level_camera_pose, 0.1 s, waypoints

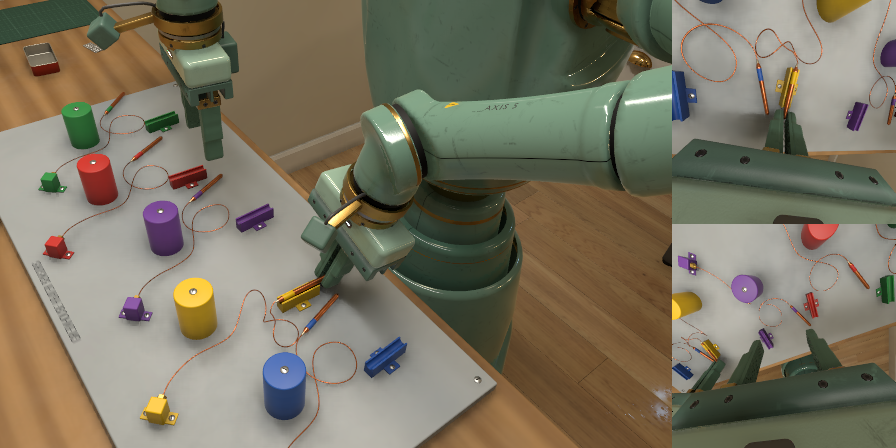R -134 404 575, 1 100 1, -46 0 89, 60. L 20 497 445, -28 95 10, -56 -25 79, 5. Camera 521, 4 69 73, 100 -6 0
R466601394501600501454500589060 L505624361472595510444475579005

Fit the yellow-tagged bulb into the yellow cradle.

R466601394500600501455499589060 L505625361471595510444475579000
